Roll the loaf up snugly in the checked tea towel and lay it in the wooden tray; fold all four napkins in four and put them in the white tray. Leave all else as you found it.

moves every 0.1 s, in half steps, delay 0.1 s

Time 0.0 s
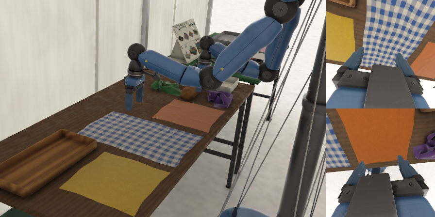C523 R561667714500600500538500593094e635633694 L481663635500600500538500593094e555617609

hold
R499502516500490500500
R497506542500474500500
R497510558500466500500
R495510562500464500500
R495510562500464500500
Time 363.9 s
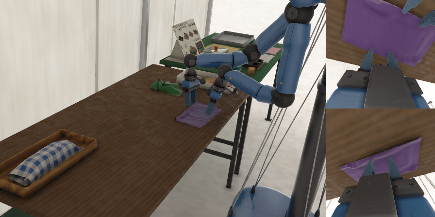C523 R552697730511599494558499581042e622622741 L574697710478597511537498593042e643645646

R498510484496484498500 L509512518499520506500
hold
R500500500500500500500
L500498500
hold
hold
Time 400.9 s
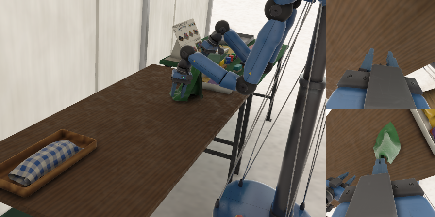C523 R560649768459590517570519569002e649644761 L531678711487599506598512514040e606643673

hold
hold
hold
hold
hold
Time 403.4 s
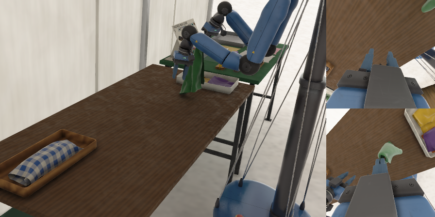C523 R561625768459590517569519569002e649619762 L531654711487599506598512514040e606619673

hold
hold
hold
hold
hold
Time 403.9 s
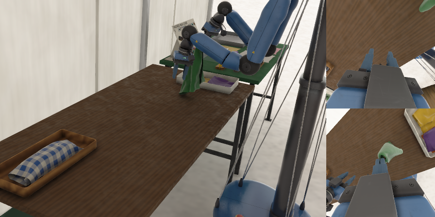C523 R561625768459590517570519569002e649619762 L531654711487599506598512514040e607619673

hold
hold
hold
hold
hold
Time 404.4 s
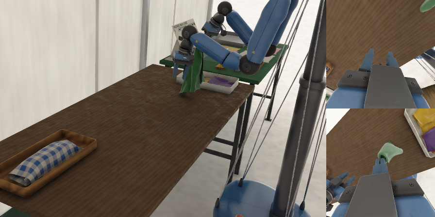C523 R561625768459590517569519569002e649619762 L531654711487599506598512514040e607619673

hold
L513504517512504499497
L529508534525508496500
L535510539529510495500
L535510539529512495497
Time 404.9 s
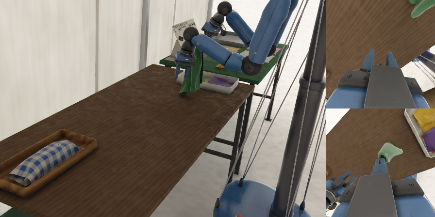C523 R561625768459590517569519569002e649619762 L536656717490597521599508510037e611620671

L533510540530512497500
L534510537530510497500
L534510537529510495500
L532508538529512495497
L534508537529512495500
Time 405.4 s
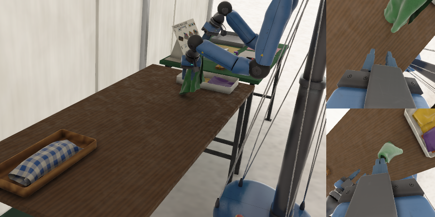C523 R561625768459590517569519569002e649619762 L545659728497588548600503501031e618621667

L535508536529510495500
L535508536529510495500
L534506537529512495496
L535506536529512495500
L535506536529512495500
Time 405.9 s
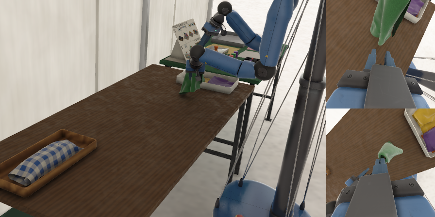C523 R561625768459590517569519569002e649619762 L554661738507571570600499490027e623621664

L535508536529510495500
L535508536529510495497
L534506534530512497500
L532504531528510496500
L519502518516506498500
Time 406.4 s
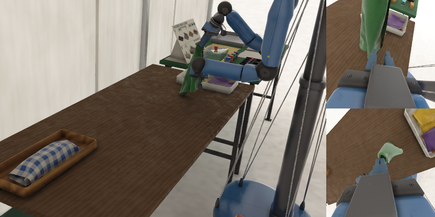C523 R561625768459590517569519569002e649619762 L564663748518549585598500480024e625621664

hold
hold
hold
L503506513
L506516528
L507518532
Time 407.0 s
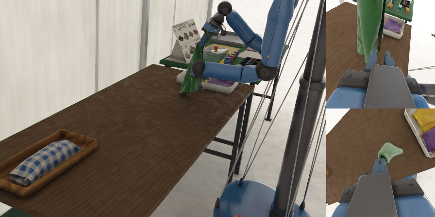C523 R561625768459590517570519569002e649619762 L565664751519547586598500479024e623621664

L506518531
L506518531
L508518529
L508518529
L508518529
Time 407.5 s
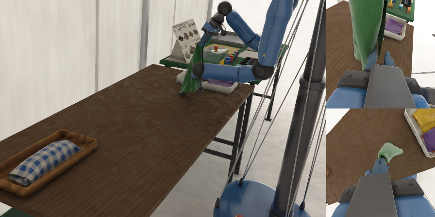C523 R561625768459590517570519569002e649619762 L567669760519547586598500479024e620621667

L506518531
L506518528
L503510518
hold
hold
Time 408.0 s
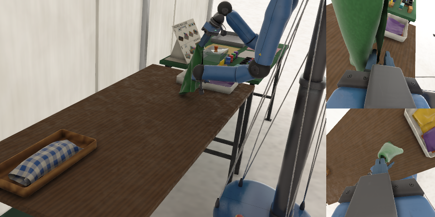C523 R561625768459590517570519569002e649619762 L568673766519547586598500479024e617621669

L502500499
hold
hold
hold
hold
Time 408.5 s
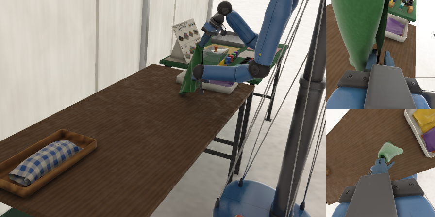C523 R561625768459590517569519569002e649619762 L568673766519548586598500479024e617621669

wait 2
L500498500500500500492
L500498500500500500485
L498500501
L498500501500500500476
L498500501
L497500500
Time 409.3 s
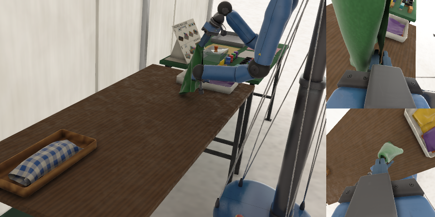C523 R561625768459590517569519569002e649619762 L568673767519548586598500479005e617621669

hold
hold
hold
hold
hold
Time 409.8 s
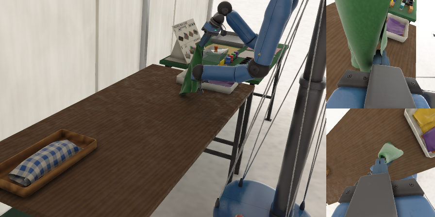C523 R561625768459590517569519569002e649619762 L567673767519548586598500479005e617621670

hold
hold
hold
hold
hold
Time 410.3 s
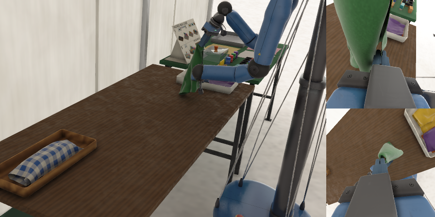C523 R561625768459590517569519569002e649619762 L567673767519548586598500479005e617621670

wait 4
R502498503494514502500 L502498486498500501500
R506496505488528504500 L502498470497500502500
R509496508485534507500 L501498466495500504500
R509496508485534507500 L501498466495500504500
R510496510485532507500 L503498468495498504500
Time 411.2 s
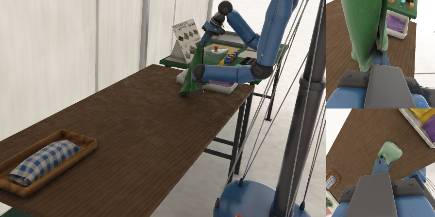C523 R562624769460590517583528549002e649620762 L568673760517551584598501479005e621621666

R512498509485532507500 L501496469495498504500
R512500509485534507500 L501496472495500504500
R510498510485534507500 L499494473495500504500
R511498511486534505500 L501494472495500504500
R513498510486532505500 L502494473495500504500
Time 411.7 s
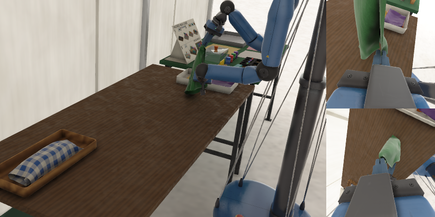C523 R565624772460590516591538516002e652620763 L568672752515555582598504480005e626621663

R514498512485532507500 L500494474492500506500
R514500512485534507500 L498490474487500510500
R515500513488534507500 L498484474484498512500
R517500515488534507500 L499480473486498511500
R518502514486534505500 L499478473486500511500
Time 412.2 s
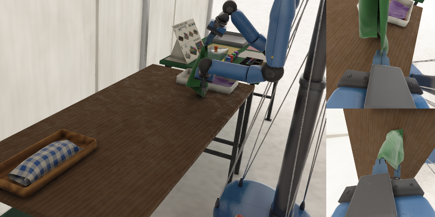C523 R569624775460590516588543480002e656621763 L567668744509565576597511480005e631621660

R518502514486532505500 L498476474485500509500
R518502514486532505500 L497472477483498511500
R519502515486534505500 L498470478484498512500
R519502515488534507500 L501470482486500511500
R519502515488534507500 L501472484486500511500
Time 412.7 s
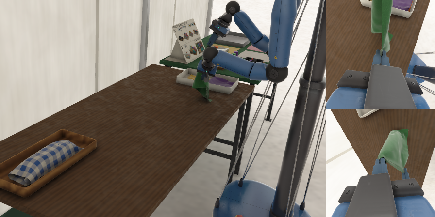C523 R574626778460590516574542448002e661621763 L567660738500576565596518479005e634621658

R521504514486532505500 L500472487484498512500
R520506512488530504500 L501470489481498515500
R518506514488530504500 L501468489480500513500
R518506514488532504500 L500466490480498513500
R520508512488532504500 L499466493481498515500
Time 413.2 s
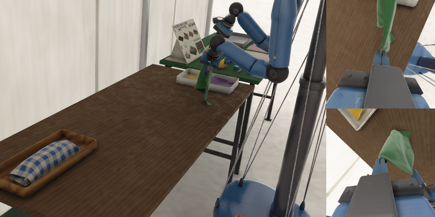C523 R579627782460590515552536423002e667621763 L567651735489585551594526477005e633621656

R520508512488530504500 L499466493481500515500
R517508509488530504500 L499466493483500513500
R516508508488530504500 L499468493483498513500
R516508508490528503500 L498472494481498512500
R513508507491526502500 L498474494483500511500
